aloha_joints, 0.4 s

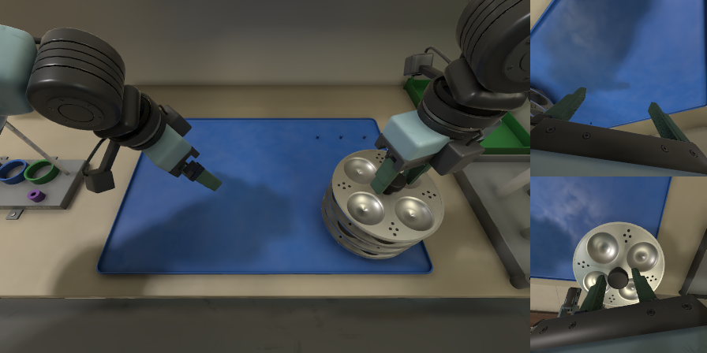R joints 123 50 -80 129 101 -98 -119, 384 -196 150, 0 1 -100, 32 -95 0, 45. L joints 147 43 -118 128 90 -56 39, 446 129 110, 24 -24 -94, 70 71 0, 110. Torso joints 390. Base. Head 0 56. Camera 192 0 441, 56 0 -83, 0 -100 0
[2.565, 0.749, -2.058, 2.226, 1.564, -0.975, 0.674, 1.00, 2.144, 0.879, -1.392, 2.250, 1.763, -1.719, -2.073, 0.41, 0.390, 0.000, 0.000, 0.000, -0.001, 0.971]

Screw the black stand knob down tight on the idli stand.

[2.566, 0.749, -2.058, 2.226, 1.565, -0.975, 0.674, 1.00, 2.102, 0.872, -1.343, 2.246, 1.757, -1.750, -2.835, 0.41, 0.390, 0.000, 0.000, 0.000, -0.001, 0.971]
